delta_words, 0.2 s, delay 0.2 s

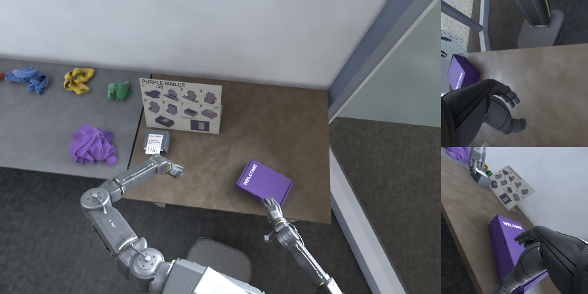R 211 1254 152, -6 98 20, -28 -21 94, 81, tips 13 -11 103, 18 88 105, 3 90 105, -10 90 102, -24 87 86. L -242 1268 359, -18 85 50, -74 -45 50, 29, tips 13 -18 105, 20 -60 106, 5 -60 105, -8 -34 55, -18 -33 50. Base. Camera 1374, -1 94 35, 100 1 0

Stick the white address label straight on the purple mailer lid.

R right 0 tipaway 0t500500500i500501500m500499500l500501500 L left 55 down 6 away 2 tipaway 12 cw 13 tipleft 10t500500500i500500500m500500500r500500500l500500500 B500500500
